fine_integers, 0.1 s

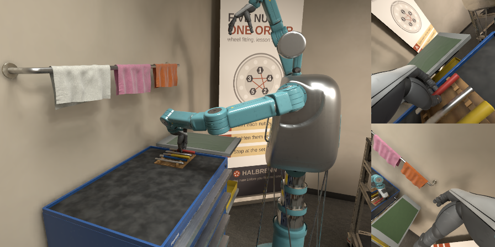R 338 -78 1595, 0 0 -100, 100 0 0, 96, tips 15 -12 123, 21 106 124, 4 106 125. L 546 219 989, 0 0 -100, -5 100 0, 10, tips 15 -35 124, 21 -59 125, 4 -59 125. Base. Camera -27 1288 1439, 44 -86 -24, -89 -46 -1
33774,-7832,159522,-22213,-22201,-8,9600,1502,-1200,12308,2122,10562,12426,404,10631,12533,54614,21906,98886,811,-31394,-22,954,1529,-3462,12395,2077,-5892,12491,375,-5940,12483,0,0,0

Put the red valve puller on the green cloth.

33743,-7840,159533,-22212,-22202,-8,9600,1500,-1198,12309,2123,10560,12426,403,10630,12534,54614,21907,100005,811,-31399,-21,0,1733,-5172,11749,2022,-4788,12089,414,-5369,12235,-11,16,0
